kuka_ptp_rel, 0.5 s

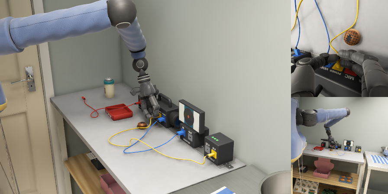R joints 108 42 -133 100 -78 -4 68, 743 -470 49, -3 -39 -92, 21 90 -39, 1, tips 0 -15 159, 15 5 160, -15 12 160. Torso joints 766. Camera -310 -1786 835, 56 74 -37, 79 -62 -3

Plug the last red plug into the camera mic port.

GRIP(16.4)
SET_thumb({thumb_x 0.0, thumb_y -5.1, thumb_z -0.2})
SET_index({index_x 0.0, index_y 9.9, index_z -0.3})
SET_middle({middle_x 0.0, middle_y 6.4, middle_z 0.0})
